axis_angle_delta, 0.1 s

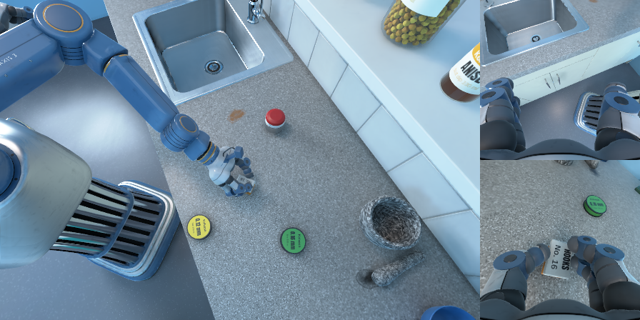R 263 -640 57, -9 -79 -61, -97 -7 22, 24, tips 0 -24 115, 15 19 115, -16 26 118. L 437 96 193, 30 -68 -67, -91 -41 0, 115, tips 0 72 116, 15 -71 117, -15 -71 117. Camera 81 -710 674, 35 15 -92, 35 -94 -3

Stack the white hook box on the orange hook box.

right position: 0.1 -0.1 -0.3; rotation: 0.48 -0.56 0.67 0.1; gripper: 1.0; thumb: 0.0 0.4 -0.2; index: 0.0 0.0 0.0; middle: 0.2 -0.9 -0.3
left position: 0.0 0.0 0.0
